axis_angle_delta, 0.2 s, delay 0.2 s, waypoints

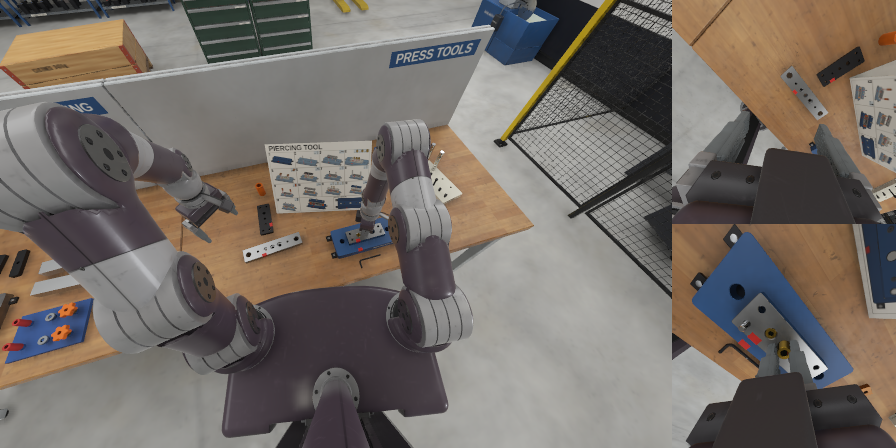R 428 -161 71, 0 0 -100, 95 -31 0, 18. L 358 296 312, 1 0 -100, 82 -58 0, 94. Base. Camera 10 -5 863, 50 -4 -86, -9 -100 0

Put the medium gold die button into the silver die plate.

right position: 0.0 0.0 -0.8; rotation: 0.12 -0.01 -0.99 0.5; gripper: 0.1
left position: 0.1 0.1 0.0
base: 0.0 0.1 0.0
